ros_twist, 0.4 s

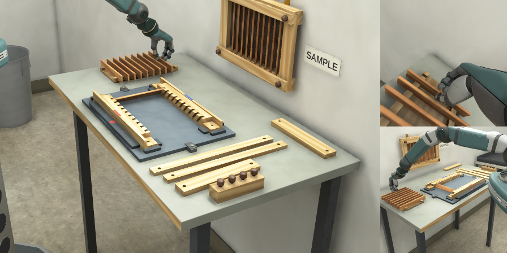R 680 -425 30, 10 10 -99, 68 -73 0, 12, tips 15 34 124, 21 60 125, 4 61 126. Base. Camera -1264 -961 763, 87 18 -46, 22 -98 1

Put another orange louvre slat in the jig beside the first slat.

twist: {linear: {x: 0.000, y: 0.001, z: -0.005}, angular: {x: 0.00, y: 0.00, z: 0.00}}
gripper: {position: 0.005}
thumb: {thumb_x: 0.000, thumb_y: 0.012, thumb_z: 0.000}
index: {index_x: 0.000, index_y: -0.014, index_z: 0.000}
middle: {middle_x: 0.000, middle_y: -0.016, middle_z: -0.002}
cmd_vel: {linear: {x: 0.000, y: 0.000}, angular: {z: 0.000}}
